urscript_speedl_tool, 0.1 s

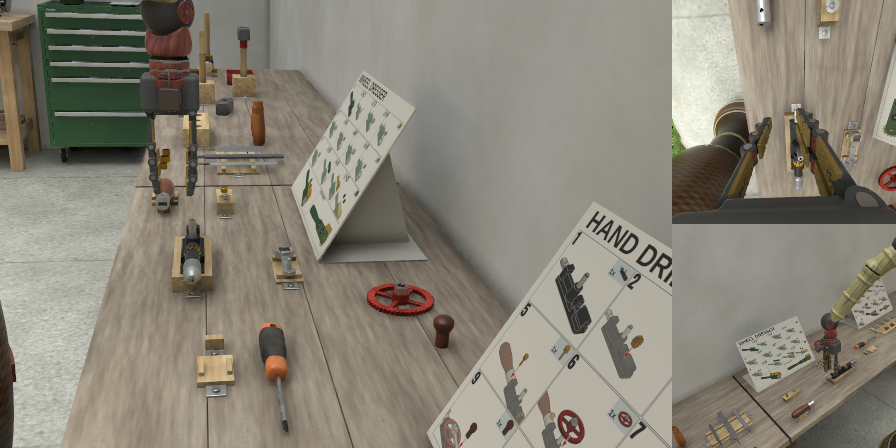R -261 356 1168, 0 100 -1, 98 0 17, 40. Base. Camera 1255, 1 34 94, 100 -4 0

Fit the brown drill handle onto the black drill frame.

speedl(in_tool([0.314, -0.046, 0.014, 0.00, 0.00, 0.00]), a=5)
rq_move(178)
set_base([0.000, 0.000, 0.00])
